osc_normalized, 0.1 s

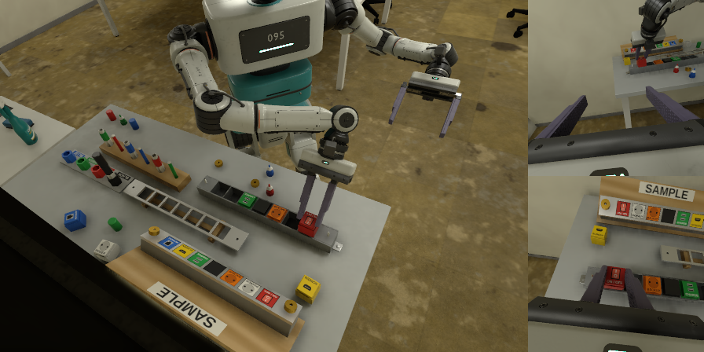R 567 -67 89, 44 -48 -76, -74 -67 0, 39. L 423 319 148, 64 -70 -32, -74 -67 -1, 128. Base. Camera 949 -246 771, -63 12 -77, 30 95 -9

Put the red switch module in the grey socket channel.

[0.000, 0.000, -0.019, 0.000, 0.000, 0.000, 0.53, 0.000, 0.000, 0.000, 0.000, 0.000, 0.000, -1.00, 0.000, 0.000, 0.000]
